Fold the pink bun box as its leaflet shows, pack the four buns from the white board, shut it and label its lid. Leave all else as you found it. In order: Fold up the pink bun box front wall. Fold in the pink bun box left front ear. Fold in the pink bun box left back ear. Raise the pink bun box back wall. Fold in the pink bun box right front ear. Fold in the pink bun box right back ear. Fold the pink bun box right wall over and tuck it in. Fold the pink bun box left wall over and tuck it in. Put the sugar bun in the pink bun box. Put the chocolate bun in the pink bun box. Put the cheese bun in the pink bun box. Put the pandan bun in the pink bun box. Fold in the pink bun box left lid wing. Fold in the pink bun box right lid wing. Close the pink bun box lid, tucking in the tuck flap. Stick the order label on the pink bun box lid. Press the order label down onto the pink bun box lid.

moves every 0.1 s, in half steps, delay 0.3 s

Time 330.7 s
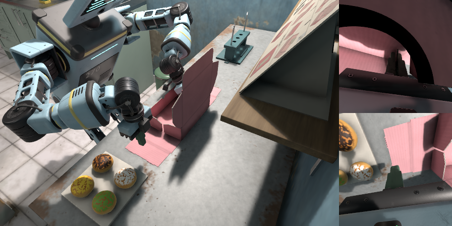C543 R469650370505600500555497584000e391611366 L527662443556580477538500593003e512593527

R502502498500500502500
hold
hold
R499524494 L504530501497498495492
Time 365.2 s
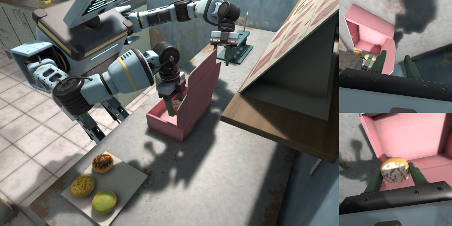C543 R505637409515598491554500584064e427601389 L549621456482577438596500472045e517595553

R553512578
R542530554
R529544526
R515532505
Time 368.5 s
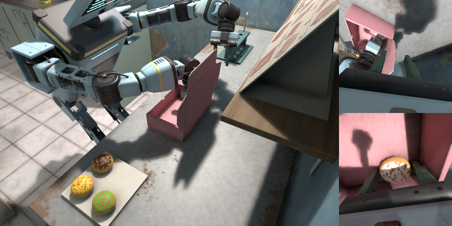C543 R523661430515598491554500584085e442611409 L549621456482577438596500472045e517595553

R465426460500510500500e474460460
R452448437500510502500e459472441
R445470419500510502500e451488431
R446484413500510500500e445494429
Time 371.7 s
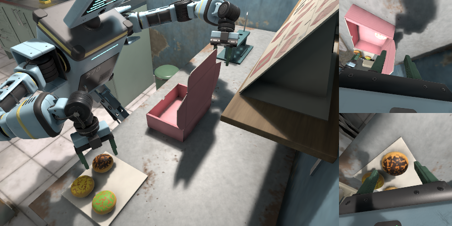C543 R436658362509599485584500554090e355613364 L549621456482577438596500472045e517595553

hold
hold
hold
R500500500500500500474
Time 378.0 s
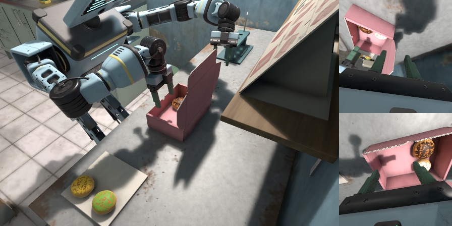C543 R489638416515598491554499584085e415602379 L549621456482577438596500472045e517594553

R431500418
R428500422
R428498426
R426498425
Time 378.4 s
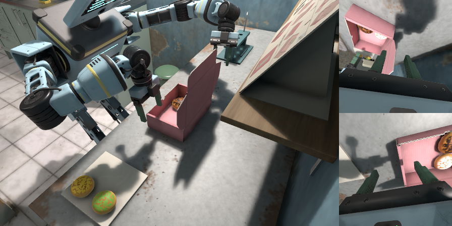C543 R475638397515599491554500584090e398603369 L549621456482577438596500472045e517594553

R426498425e406502481
R425500427e410502490
R425498427e409504494
R426496425
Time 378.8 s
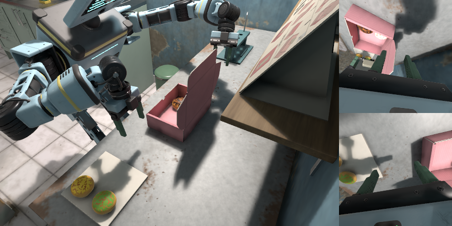C543 R459637381515599491554500584090e378605364 L549621456482577438596500472045e517595553

R423502427
R425500427
R428502426
R433510427
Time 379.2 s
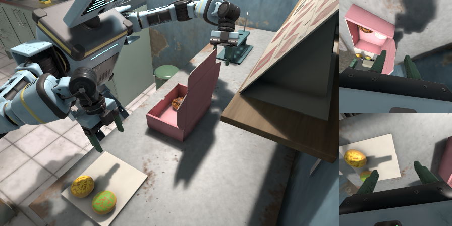C543 R443637365515599491554500584090e359606363 L549621456482577438596500472045e517594553

R445522431
R470538447
R493546466
R501532484
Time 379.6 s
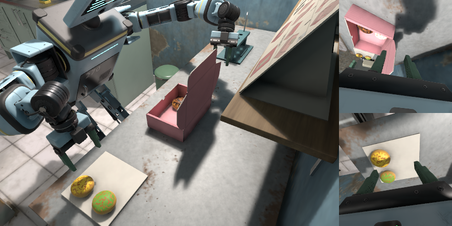C543 R427639349514599491554500584090e346608366 L549621456482577438596500472045e517594553

R501512494
hold
hold
hold
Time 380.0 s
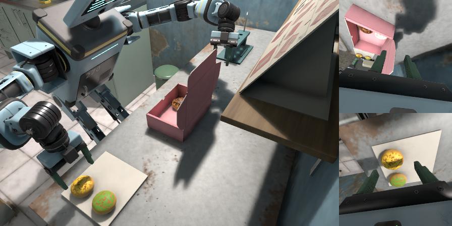C543 R425646342514599491554500584090e344610366 L549621456482577438596500472045e517594553

hold
R500538492500500498500
R499574484
R499576485
R501552494
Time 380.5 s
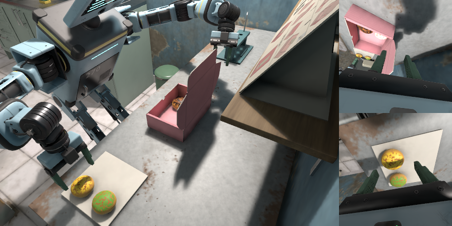C543 R425649342515598491554500584090e344610366 L549621456482577438596500472045e517594553

R500528500
hold
hold
R500500500500500500473
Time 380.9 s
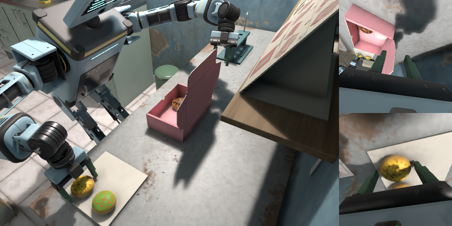C543 R425661340515598491554500584090e343613366 L549621456482577438596500472045e517594553

hold
hold
hold
hold
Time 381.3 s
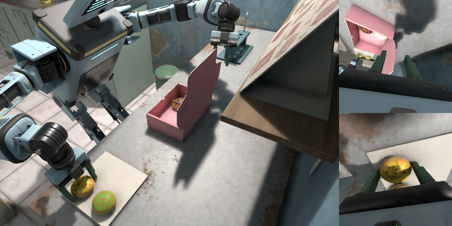C543 R425661340515598491554500584068e343613366 L549621456482577438596500472045e517594553

hold
R500470502
R501438506
R506418522e509480496
R510414541e515476495
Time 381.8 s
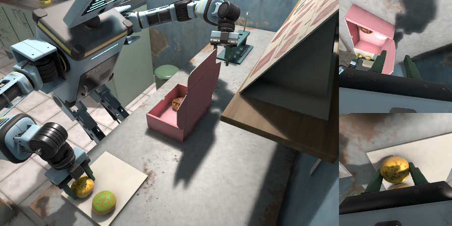C543 R425659340515598491554500584064e343612366 L549621456482577438596500472045e517594553

R524430562
R539452578
R562474576
R578488567
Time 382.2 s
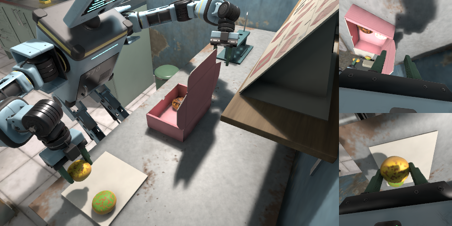C543 R427642348515598491554500584064e346608366 L549621456482577438596500472045e517594553

R590494557e594490491 Le500502500
R596496548e599488496
R599496543500500500500e602488503
R600498541
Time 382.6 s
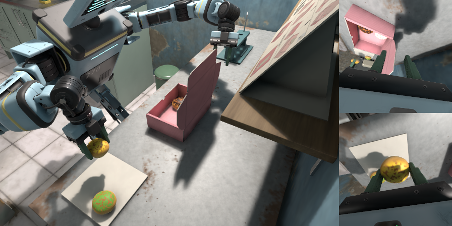C543 R443638363515598491554500584064e362607363 L549621456482577438596500472045e517594553

R602498541
R600498541
R599498545
R596498548e593486536
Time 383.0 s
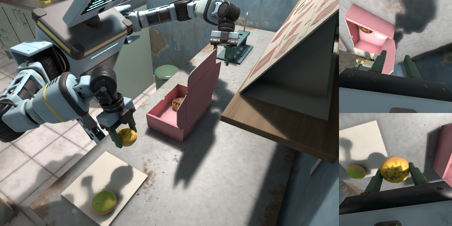C543 R465638373514599491554500584064e385605365 L549621456482577438596500472045e517594553

R591498556
R585498564
R576498575
R569502582
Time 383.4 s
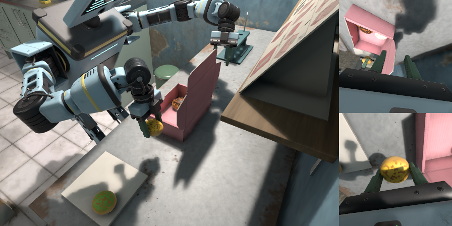C543 R486637383514599491554500584064e405603373 L549621456482577438596500472045e517595553

R564506587e568494555
R560512584e560496555
R546528556e544504542
R529544526
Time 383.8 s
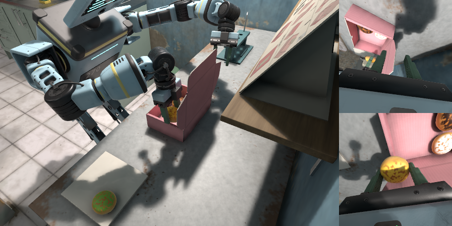C543 R502638401514599491554500584064e422602384 L549621456482577438596500472045e517594553

R513534507
R504514501
hold
hold
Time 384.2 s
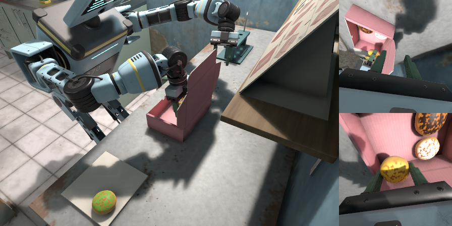C543 R509645408514599491554500584064e429604390 L549621456482577438596500472045e517594553

hold
R498546498
R497586495
R497590495
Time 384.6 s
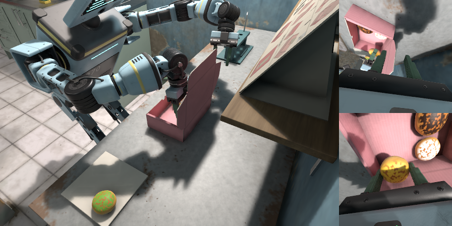C543 R509645409515598491554500584064e429604390 L549621456482577438596500472045e517594553

R500562498
R500534502
R500512502500500500521
hold
